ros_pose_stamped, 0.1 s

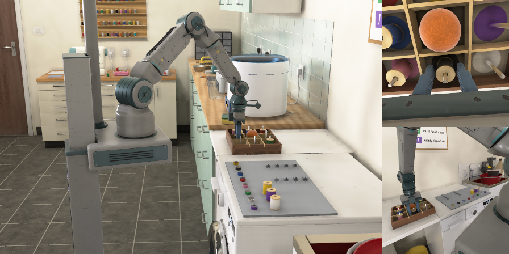R 547 157 44, 0 0 -100, -24 -97 0, 40. Base. Camera -199 -1643 624, 27 93 -27, 96 -28 0
pose: {position: {x: 0.5469, y: 0.1567, z: 0.0440}, orientation: {x: 0.993, y: -0.121, z: 0.000, w: 0.001}}
gripper: {position: 0.0397}
base: {forward: 0.0000, left: 0.0000, turn_left: 0.000}

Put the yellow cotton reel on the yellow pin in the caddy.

pose: {position: {x: 0.5469, y: 0.1564, z: 0.0603}, orientation: {x: 0.993, y: -0.122, z: -0.001, w: 0.001}}
